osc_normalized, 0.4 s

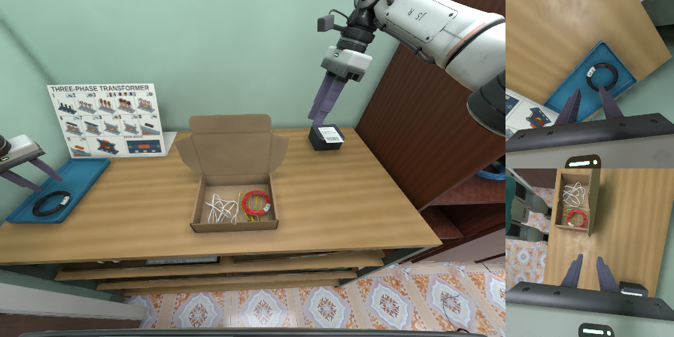R 589 -181 272, -13 23 -96, 99 5 -12, 34. L 492 678 93, 15 19 -97, -79 61 0, 44. Base. Head 0 47. Camera 150 0 530, 68 0 -73, 0 -100 0

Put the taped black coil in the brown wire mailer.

[0.000, 0.000, 0.000, 0.000, 0.000, 0.000, 0.46, 0.022, 0.019, -0.204, 0.000, 0.000, 0.000, 0.31, 0.000, 0.000, 0.000, 0.000, 0.000]
